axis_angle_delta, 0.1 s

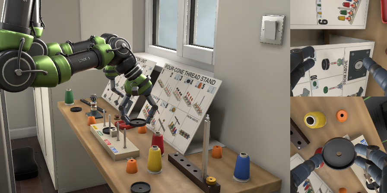R 353 -149 156, -1 -1 -100, -93 37 1, 51, tips 0 -34 145, 12 34 147, -12 33 146. L 462 300 152, 64 0 -76, -76 0 -64, 81, tips 0 50 146, 12 -48 147, -12 -48 147. Base. Camera 28 -1095 513, 33 90 -27, 94 -34 1

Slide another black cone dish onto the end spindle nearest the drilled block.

right position: -1.8 5.6 -1.4; rotation: 0.22 0.22 0.95 4.7; gripper: 3.6; thumb: 0.0 1.8 -0.4; index: 0.0 -1.4 -0.2; middle: 0.0 -1.3 -0.2
left position: 0.0 0.0 0.0; gripper: 8.1; thumb: 0.0 0.0 0.0; index: 0.0 0.0 0.0; middle: 0.0 0.0 0.0
base: 0.0 0.0 0.0
